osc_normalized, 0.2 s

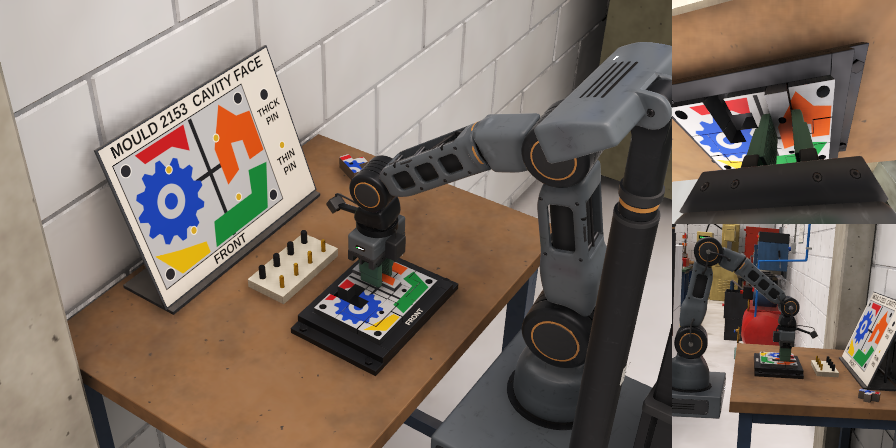R 396 33 52, 1 0 -100, 1 -100 0, 21. Base. Camera -335 1098 1165, 48 -63 -62, -80 -60 -2

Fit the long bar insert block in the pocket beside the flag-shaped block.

[0.001, 0.000, -0.011, 0.000, 0.000, 0.000, 0.78, 0.000, 0.000, 0.000]
